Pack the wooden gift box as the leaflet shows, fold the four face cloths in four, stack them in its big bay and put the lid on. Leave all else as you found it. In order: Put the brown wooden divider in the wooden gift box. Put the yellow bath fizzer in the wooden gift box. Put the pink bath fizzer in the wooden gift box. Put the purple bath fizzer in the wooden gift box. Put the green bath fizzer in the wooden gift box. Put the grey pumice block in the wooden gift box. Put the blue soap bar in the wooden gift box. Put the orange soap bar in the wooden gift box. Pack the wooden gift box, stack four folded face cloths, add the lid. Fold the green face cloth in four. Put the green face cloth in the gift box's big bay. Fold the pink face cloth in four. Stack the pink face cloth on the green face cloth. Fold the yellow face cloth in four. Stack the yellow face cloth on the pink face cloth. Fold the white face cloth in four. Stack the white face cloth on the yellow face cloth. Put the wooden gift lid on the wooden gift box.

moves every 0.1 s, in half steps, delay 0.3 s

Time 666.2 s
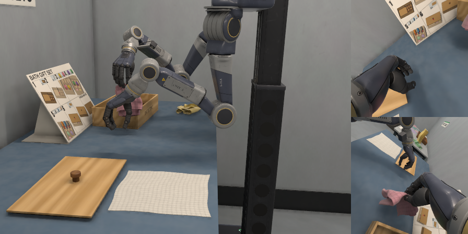C515 R452569622498599490481490402000t515536625i522549625m503552626r487547621l473549609e506568683 L452595563500600505600500491024t515473624i521434625m504433625r488434622l473431609e544583565

hold
hold
hold
hold
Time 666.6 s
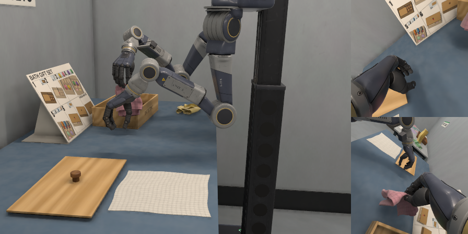C515 R452569622498599490481490402000t515536625i522549625m503552626r487547621l473549609e506568683 L452595563500600505600500491024t515473624i521434625m504433625r488434622l473431609e544583565

hold
hold
hold
hold
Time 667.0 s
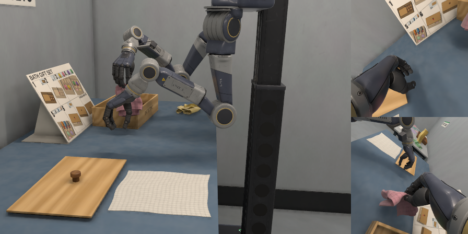C515 R452569622498599490481490402000t515536625i522549625m503552626r487547621l473549609e506568683 L452595563500600505600500491024t515473624i521434625m504433625r488434622l473431609e544583565

hold
hold
hold
hold
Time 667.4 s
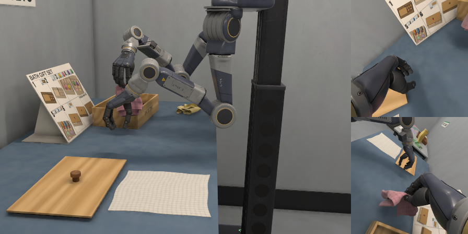C515 R452569622498599490481490402000t515536625i522549625m503552626r487547621l473549609e506568683 L452595563500600505600500491024t515473624i521434625m504433625r488434622l473431609e544583565

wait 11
R495506503
R483512508
R472518513498500500500
R463522517496500501500
R460524519
R461526517498498501500
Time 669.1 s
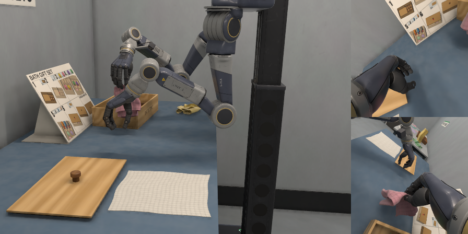C515 R449570623498599490481490402000t515536625i522549625m503552626r487547621l473549609e506568683 L452595563500600505600500491024t515473624i521434625m504433625r488434622l473431609e544583565

R464526518496498501500
R468526519496500501500
R478530523494500500500
R487532526491500502500
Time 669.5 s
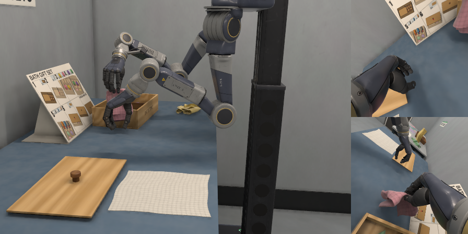C515 R440576626498599487482487402000t515536625i522549625m503552626r487547621l473549609e504566684 L452595563500600505600500491024t515473624i521434625m504433625r488434622l473431609e544583565

R495530530491500504500
R498524532493500502500
R504516534493500502500
R508510535493500502500
